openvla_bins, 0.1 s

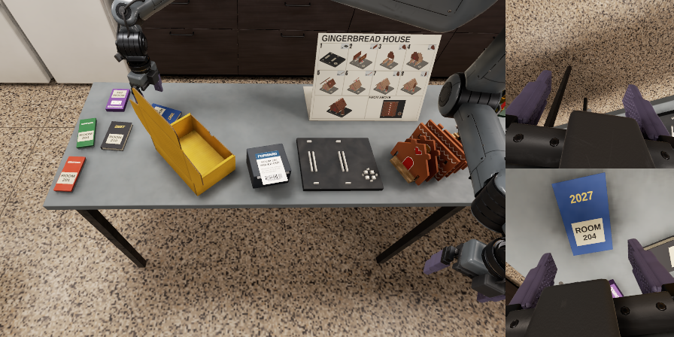R -358 -251 1027, -3 55 83, -33 78 -53, 94. L 410 225 587, -3 55 83, -86 -44 25, 94. Base. Camera 1678, 3 -55 -83

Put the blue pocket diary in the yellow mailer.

132 134 134 128 128 128 255 128 128 128 128 128 128 255 128 128 128
